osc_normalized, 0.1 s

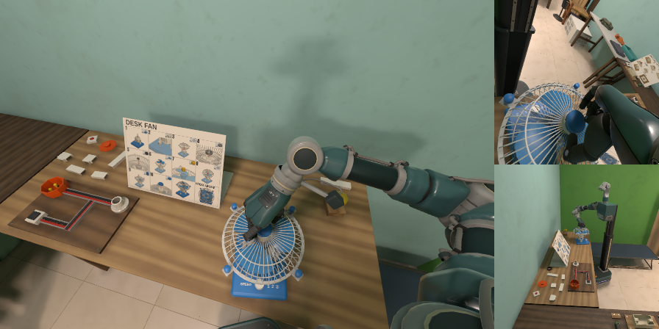R 327 -99 233, -1 0 -100, -44 90 1, 30, tips 16 16 107, 16 78 108, 6 44 72, -10 41 63, -22 40 56. Base. Camera 130 -19 723, 65 -12 -75, -19 -98 0

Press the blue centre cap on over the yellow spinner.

[0.004, -0.001, 0.064, 0.000, 0.000, 0.000, 0.37, 0.000, 0.000, 0.000, 0.000, 0.000, 0.000, 0.000, 0.000, 0.000, 0.000, 0.000, 0.000, 0.000, 0.000, 0.000, 0.000, 0.000, 0.000]
